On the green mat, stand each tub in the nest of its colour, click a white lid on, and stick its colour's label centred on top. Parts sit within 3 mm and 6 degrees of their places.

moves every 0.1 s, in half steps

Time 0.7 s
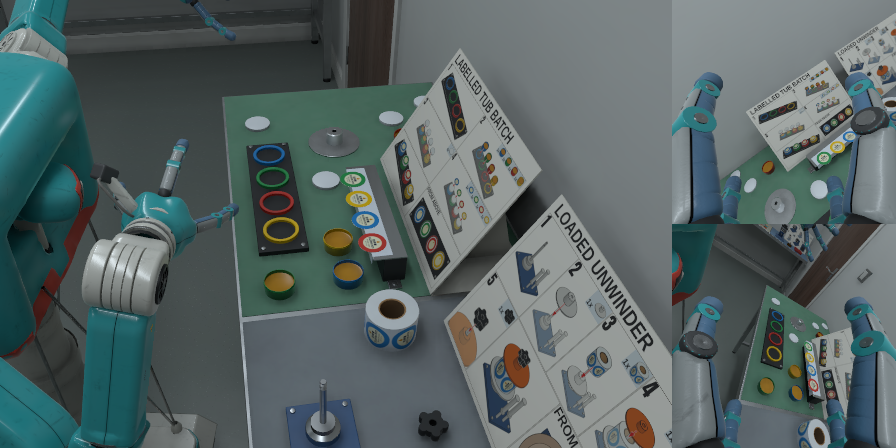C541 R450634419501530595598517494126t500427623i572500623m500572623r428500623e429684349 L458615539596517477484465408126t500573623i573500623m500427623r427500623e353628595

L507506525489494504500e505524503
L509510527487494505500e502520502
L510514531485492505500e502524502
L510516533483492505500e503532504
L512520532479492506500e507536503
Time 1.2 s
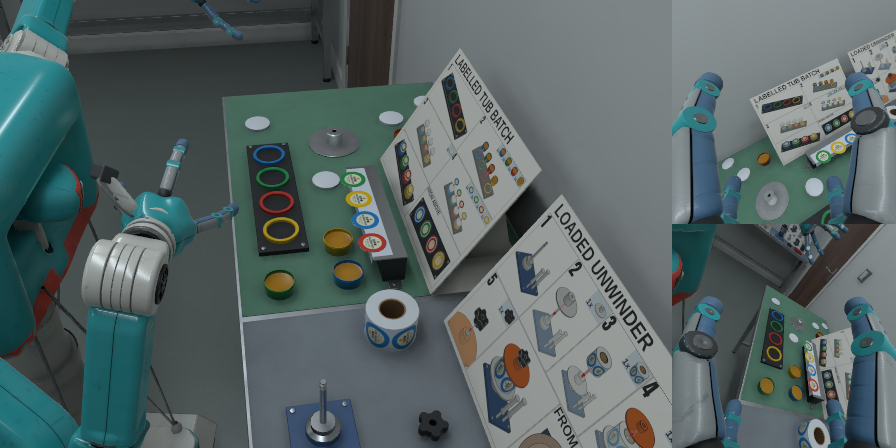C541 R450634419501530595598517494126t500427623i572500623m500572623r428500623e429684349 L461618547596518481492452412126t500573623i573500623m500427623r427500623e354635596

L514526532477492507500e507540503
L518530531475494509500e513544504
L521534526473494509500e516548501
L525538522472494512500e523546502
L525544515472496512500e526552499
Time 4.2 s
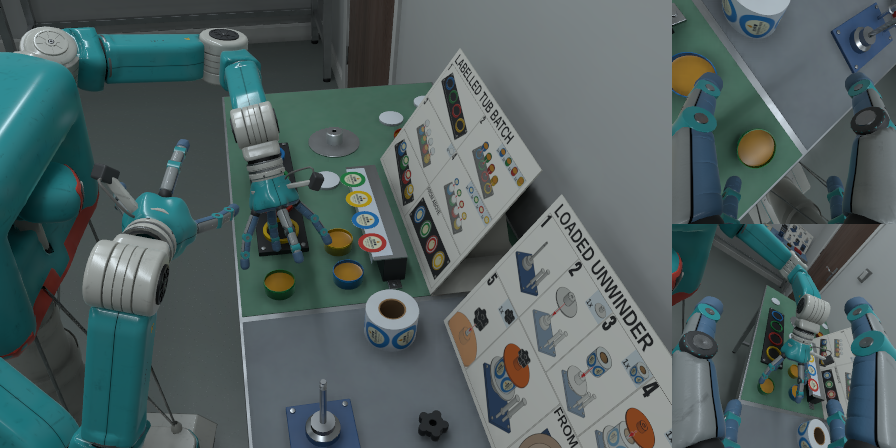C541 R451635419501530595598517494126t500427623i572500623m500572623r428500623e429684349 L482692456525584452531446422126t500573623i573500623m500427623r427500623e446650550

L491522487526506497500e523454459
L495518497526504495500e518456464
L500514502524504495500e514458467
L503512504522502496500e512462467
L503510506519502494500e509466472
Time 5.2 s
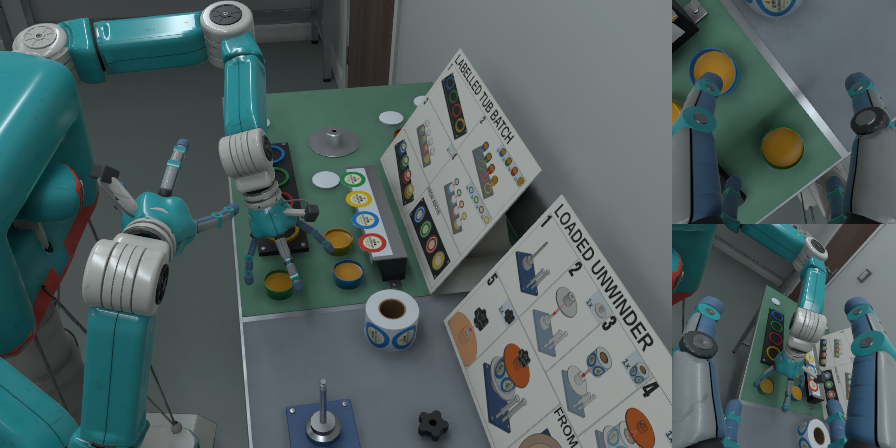C541 R450635419501530595598517494126t500427623i572500623m500572623r428500623e429684349 L483699457530594483525475407126t500573623i573500623m500427623r427500623e452633535

R500496500 L500498502502500500500
hold
hold
L498498500
hold
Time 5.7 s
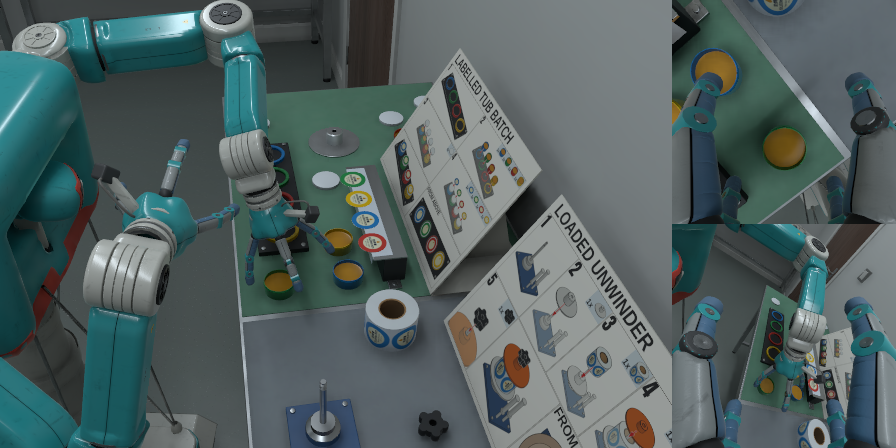C541 R451634419501530595598517494126t500427623i572500623m500572623r428500623e429684349 L483699458531594483525475406126t500573623i573500623m500427623r427500623e452632535

hold
hold
L496494501
hold
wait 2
L500500498t500495500i495500500m500505500r505500500
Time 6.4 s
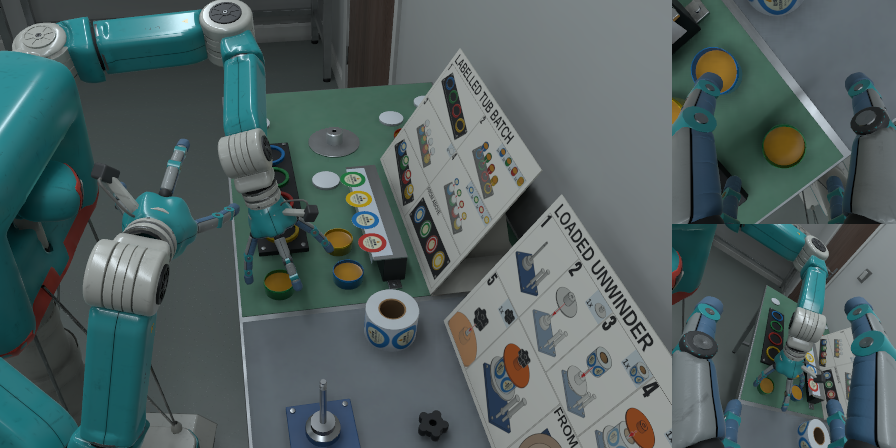C541 R451634419501530595598517494126t500427623i572500623m500572623r428500623e429684349 L483699458531594483525475406126t500573623i573500623m500427623r427500623e452631535

L500502498t500488500i488500500m500512500r512500500
L500506498t500488500i488500500m500512500r512500500
L502508500t500490500i489500500m500511500r511500500
L502510500t500494500i491500500m500509500r509500500
L502510498t500495500i496500500m500504500r504500500
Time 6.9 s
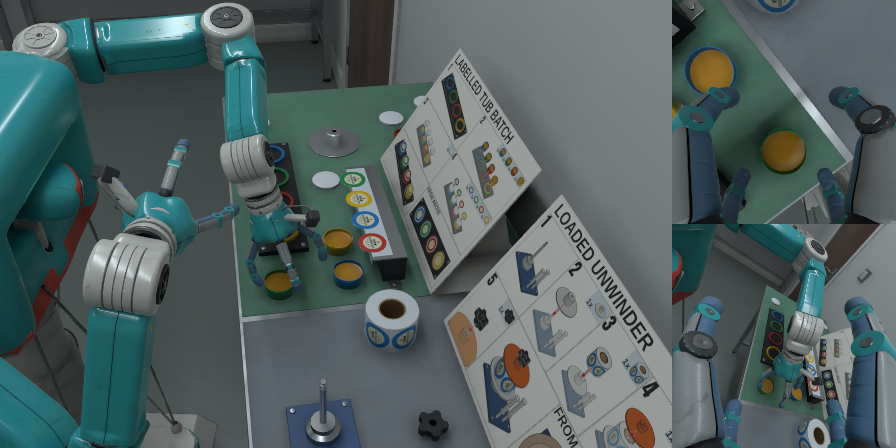C541 R451634419501530595598517494126t500427623i572500623m500572623r428500623e429684349 L484702457530594483525475406100t500557624i556500624m500444624r444500624e452633534

L504512497t500495500i496500500m500504500r504500500
L504514497t500503500i496500500m500504500r504500500
L500514498t500499501i489500500m500511500r511500500
L500514498t500498500i499500500m500501500r501500500
L500510500t500495500i496500500m500504500r504500500
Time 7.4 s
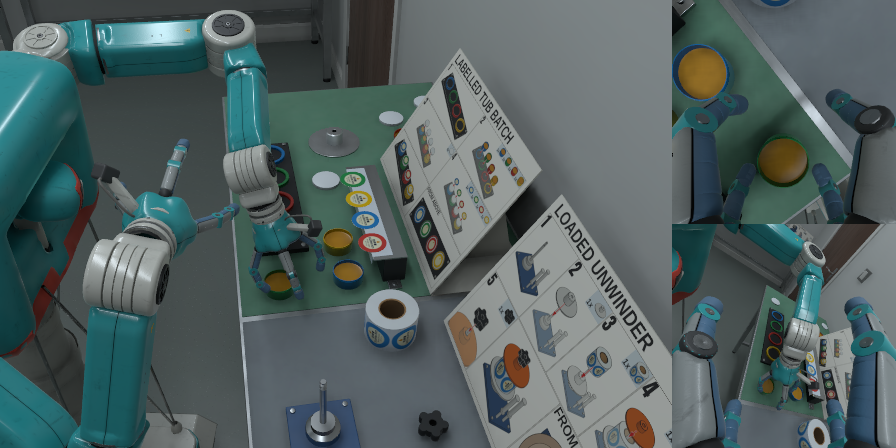C541 R451634419501530595598517494126t500427623i572500623m500572623r428500623e429684349 L485706456530594483525475406091t500554624i550500624m500450624r450500624e453636533

L500508500t500498499i504500500m500496500r496500500
L498508500
L498506500
L498506500
L498506500
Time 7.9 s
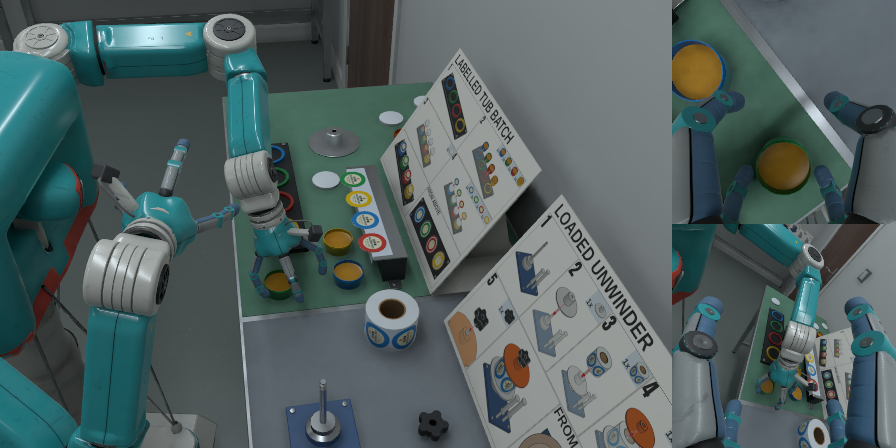C541 R451634419501530595598517494126t500427623i572500623m500572623r428500623e429684349 L485709457530594483525475406092t500553623i553500624m500447624r447500624e453638533

L498504500
L498502500
hold
hold
Lt500494500i497500500m500503500r503500500
Li496500500m500504500r504500500
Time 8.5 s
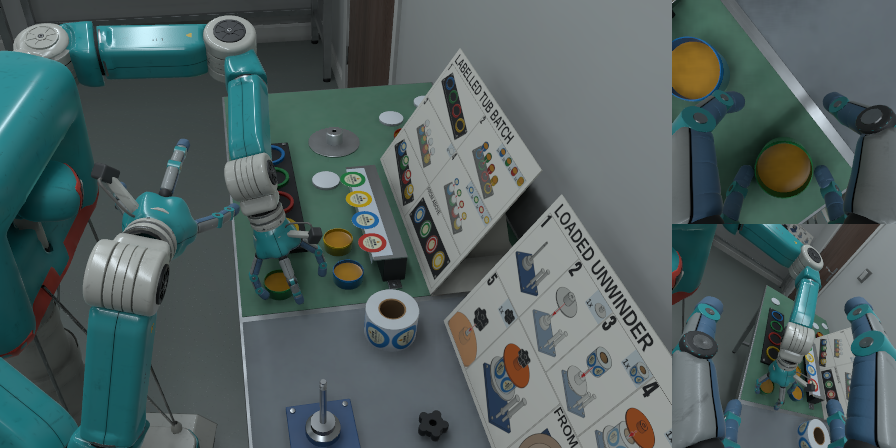C541 R451634419501530595598517494126t500427623i572500623m500572623r428500623e429684349 L485710457531594483525475406089t500550623i552500624m500448624r448500624e453638533

hold
Li496500500m500504500r504500500
Li496500500m500504500r504500500
Lt500499500i496500500m500504500r504500500
Lt500498500i496500500m500504500r504500500
Lt500499500i499500500m500501500r501500500
Lt500496500i495500499m500506499r506500499
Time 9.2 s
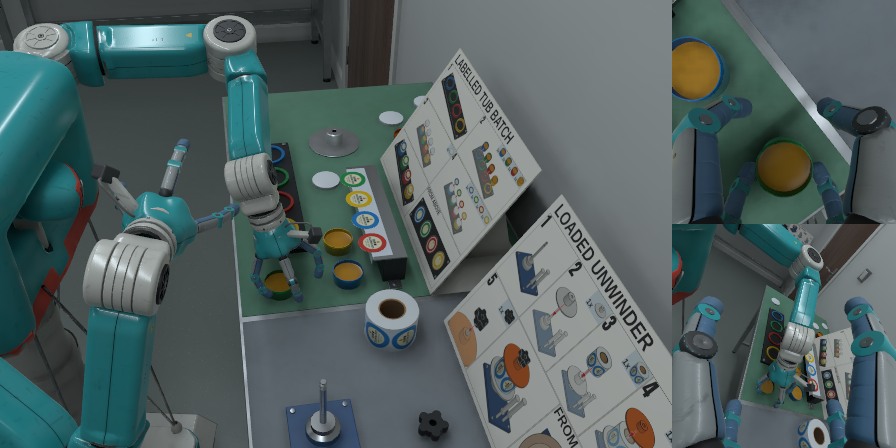C541 R451634419501530595598517494126t500427623i572500623m500572623r428500623e429684349 L485710457531594483525475406079t500546623i545500624m500454624r454500624e453638533

Lt500493499i490500498m500512498r512500498
Lt500491499i487500498m500514498r514500498
Lt500501500i502500500m500501500r501500500
hold
Li508500501m500501500
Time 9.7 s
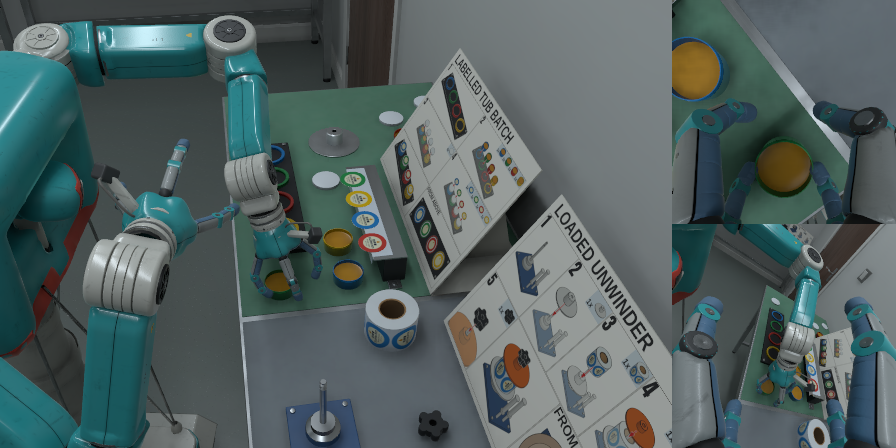C541 R451634419501530595598517494126t500427623i572500623m500572623r428500623e429684349 L485710457531594483525475406075t500543623i541500623m500454623r454500623e453638533

Lm500503500r502500500
Lr503500500
hold
L498494498m500504500
L498478500r504500500
L499458504m500505500
L494440523
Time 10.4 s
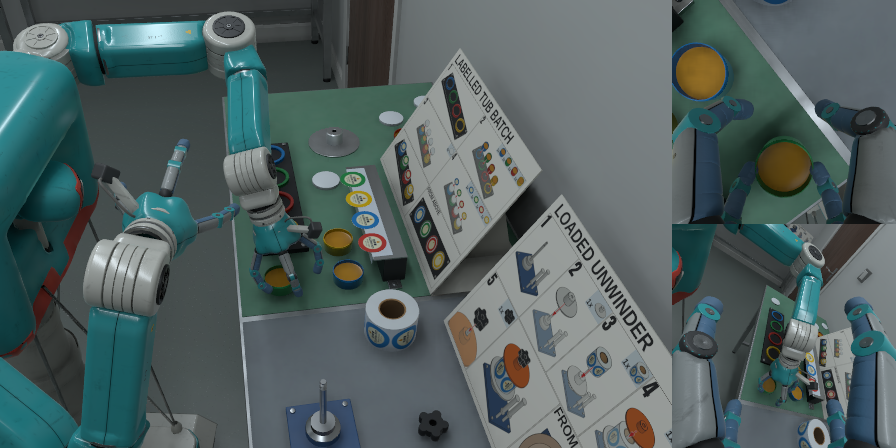C541 R451634419501530595598517494126t500427623i572500623m500572623r428500623e429684349 L485705457531594483525475406076t500544623i543500623m500455623r455500623e452636533

L491434549r505500500
L486444574500502500500m500505500
L483464593
L482480599500502500500r505500500
L481490601r506500500
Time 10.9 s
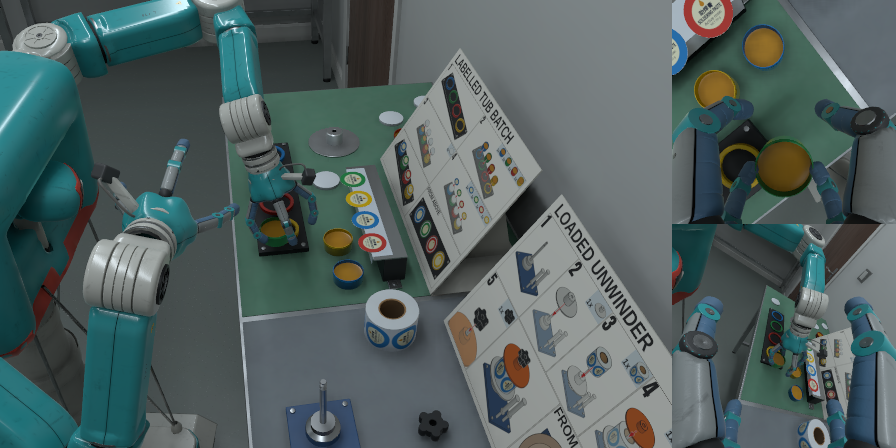C541 R451634419501530595598517494126t500427623i572500623m500572623r428500623e429684349 L481694477531594483523475406076t500544623i543500623m500455623r455500623e445628554

L481494603500502500500m500506500e443486584
L481494603e436480580
L481492603500502500500
L481492603500504502500r506500499
L481496603m500507499
